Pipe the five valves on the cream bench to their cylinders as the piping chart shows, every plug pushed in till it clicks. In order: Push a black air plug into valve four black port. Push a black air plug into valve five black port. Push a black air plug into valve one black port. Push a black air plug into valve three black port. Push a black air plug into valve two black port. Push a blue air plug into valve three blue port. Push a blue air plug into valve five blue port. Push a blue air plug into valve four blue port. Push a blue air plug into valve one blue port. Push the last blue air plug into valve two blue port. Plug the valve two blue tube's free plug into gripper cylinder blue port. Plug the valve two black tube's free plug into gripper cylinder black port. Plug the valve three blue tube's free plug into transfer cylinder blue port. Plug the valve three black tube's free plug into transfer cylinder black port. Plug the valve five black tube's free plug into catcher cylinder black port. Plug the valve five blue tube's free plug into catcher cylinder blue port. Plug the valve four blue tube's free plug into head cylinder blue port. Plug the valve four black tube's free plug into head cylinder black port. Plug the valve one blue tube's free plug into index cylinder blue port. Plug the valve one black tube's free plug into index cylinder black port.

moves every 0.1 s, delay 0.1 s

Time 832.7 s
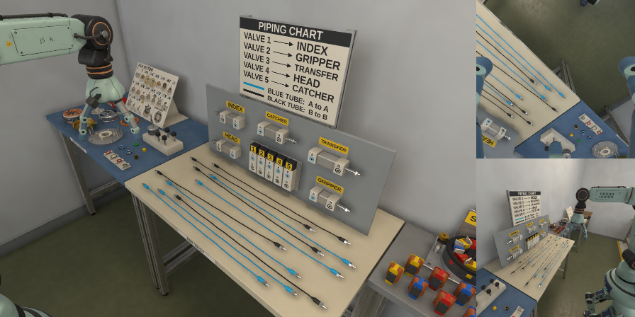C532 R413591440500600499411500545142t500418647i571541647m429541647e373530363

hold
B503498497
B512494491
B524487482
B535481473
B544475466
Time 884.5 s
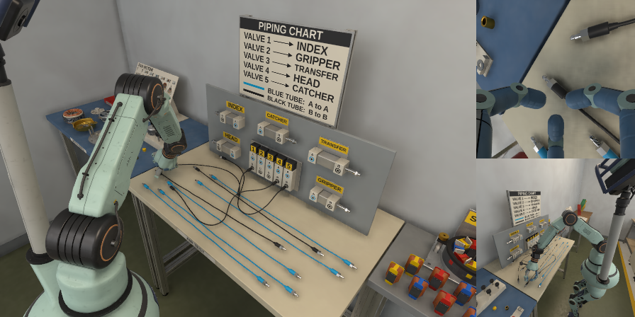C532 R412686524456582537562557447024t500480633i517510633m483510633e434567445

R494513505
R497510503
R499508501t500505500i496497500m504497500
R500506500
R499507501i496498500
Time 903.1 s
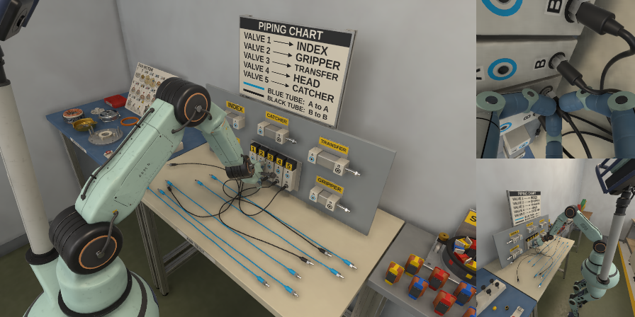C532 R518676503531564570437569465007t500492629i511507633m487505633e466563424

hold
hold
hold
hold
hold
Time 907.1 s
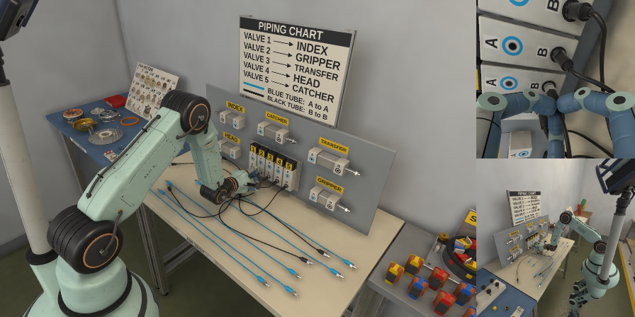C532 R516677501561528574462592496004t500492630i509505632m491506633e465575436

hold
hold
hold
hold
hold
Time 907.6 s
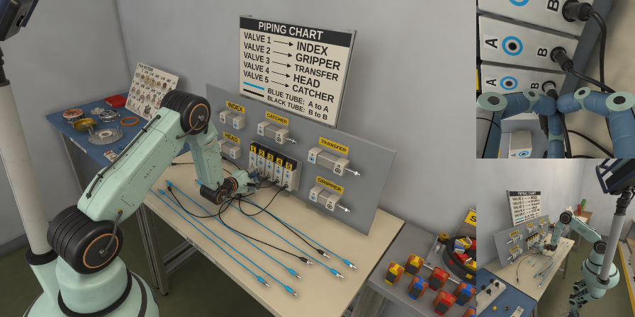C532 R516677501561528574462592496004t500492630i509505632m491506633e465575435

R503501503
R502501502t500500501i497498498m505496497
R501502501t500495502i502501500m499500499
R500502500501500500500t500490502i506504501m494503500
R499501499t500490502i507505501m493504500
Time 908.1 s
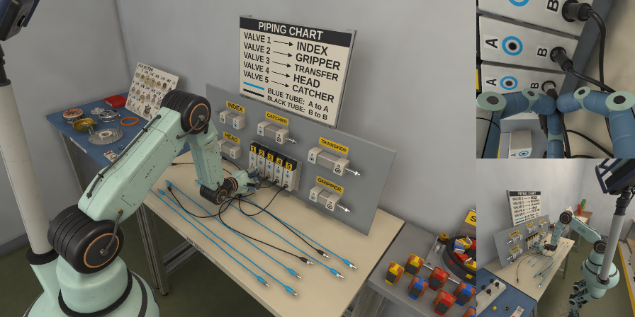C532 R516677501561528574462592496005t500491631i510505632m490505632e465575435

R498500497t500502502i497498501m503499501
Rt500505501i496498500m504499501
R499500500
Rt500505500i495497500m505498500
R501500501t500505500i495497500m505498500
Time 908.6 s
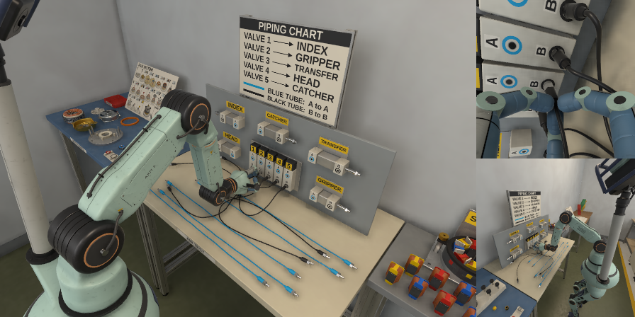C532 R515677501561528574462592497006t500489633i509506633m491505633e465575435

R502500502t500500499m503498500
R503500503t500505496i494496495m506496495
R505501506i494496495m507496495
R508500508t500507497i493496495m507496495
R510500511i493495495m508495495
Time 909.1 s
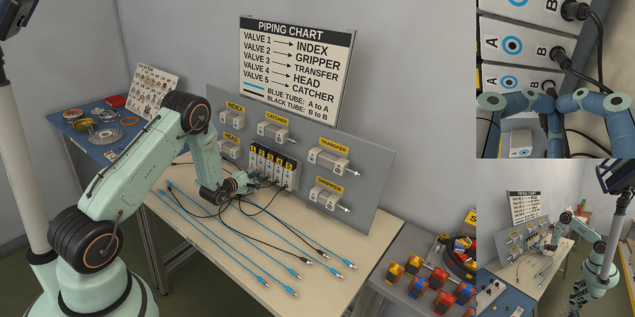C532 R516677501561528574462592497002t500491632i508505633m492505633e465575435

R512501512t500507497i492495494
R511501512i491494494m509493494
hold
R506502507t500507498i490492494m511492494
R502502502t500508497i489492493m511491493
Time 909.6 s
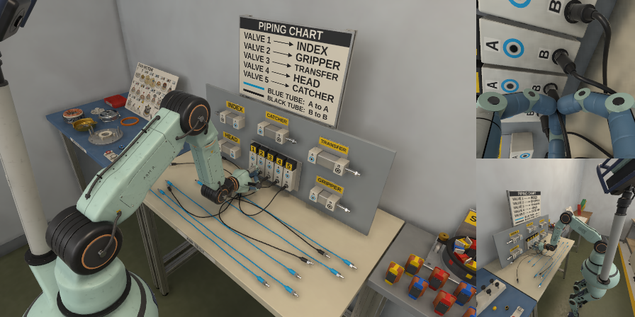C532 R517676502561528574462592497003t500492631i508506632m492507632e465575435

R501502502
Rt500509495i488492491m513491491
Rt500510494i487491490m513491490
hold
Rt500511493i486491488m515491488
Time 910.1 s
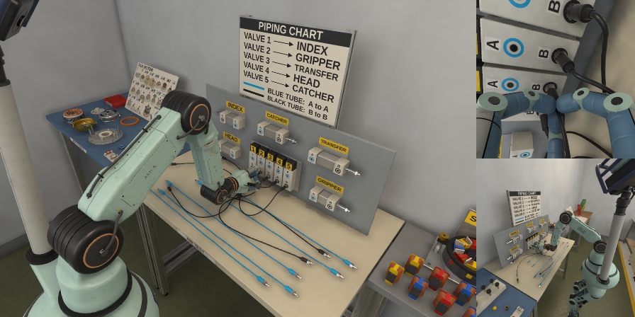C532 R516676502561527574462592497002t500492632i508505633m492505633e465575436

R502501503
R501501501t500506495i491494492m509494492
R499500499t500496499i501500497m499500497
R498500498t500489501i509504500m491504500
R497498497t500488501i510506500m490506500
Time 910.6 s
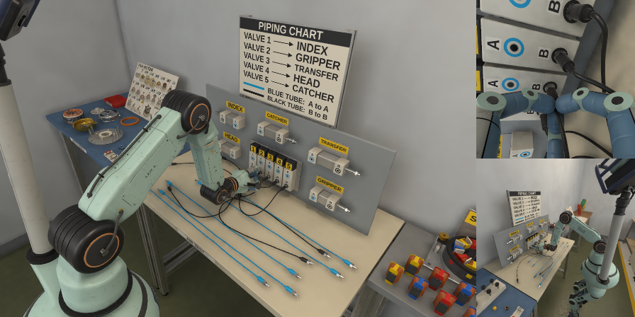C532 R516676501561528574462592497004t500490631i508505632m491505632e465575435

R496491495499498500500t500492501i510506502m490506502
R495483495497495499500i508505501m492505501
R492479494495489498500i502501501
R490480493493485497500m500501500
R487482492492483497500i498499500m502499500
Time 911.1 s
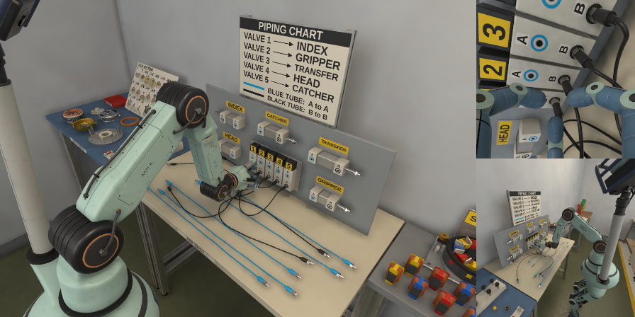C532 R513669499553531579465593488028t500480633i519511633m480512633e464568430

R484484493491483497500m503498500
R481486495491482497500
R479488496491482497500
R479491497492482497500
R478493499492482497500
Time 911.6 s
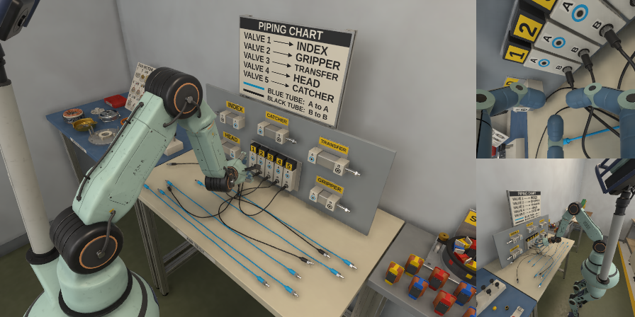C532 R502662496529541586478591464025t500480633i518510633m482510633e462556419

R477494500491482497500
R477496500491482497500
R477498501492482497500
R477499502492482498500
R477501503491483498500
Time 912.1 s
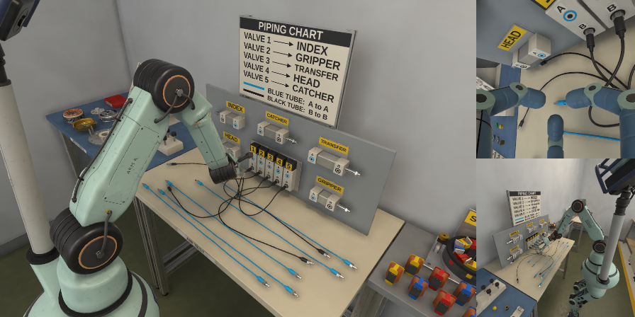C532 R489660496503553584499585447025t500480633i518510633m483510633e458550414

R477503503491483497500
R477504504492482497500
R478507505492482497500
R479509506491483497500
R479510506491483497500
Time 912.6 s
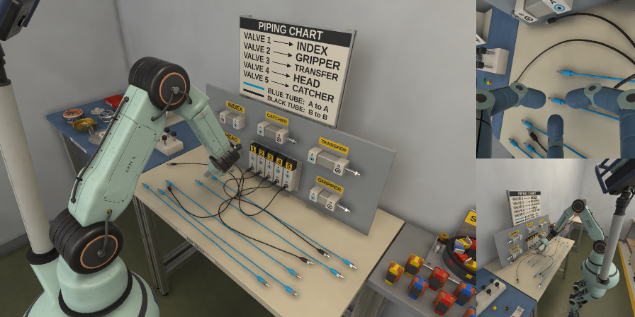C532 R476663498481566572523575437025t500480633i518510633m483510633e456549415

R481512506492483497500
R482515507492482497500
R485518507491482497500
R488520507491483497500
R490522507493485498500
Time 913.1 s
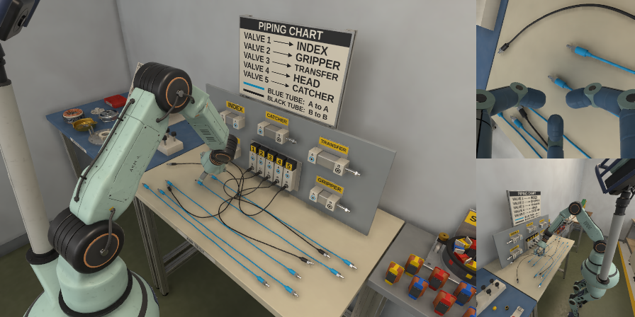C532 R466671501465578552547562438025t500480633i518510633m483510633e455554422

R492523506494488498500
R496516504496493499500
hold
hold
hold
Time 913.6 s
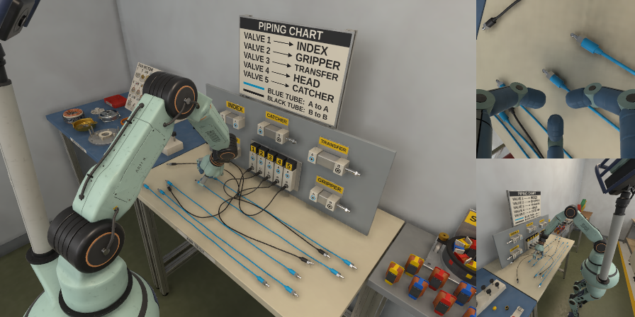C532 R463679502460582540557557441025t500480633i518510633m483510633e457561429

R495508505501499500500
R489517509501497500500
R488521511
R489519511
R491516508
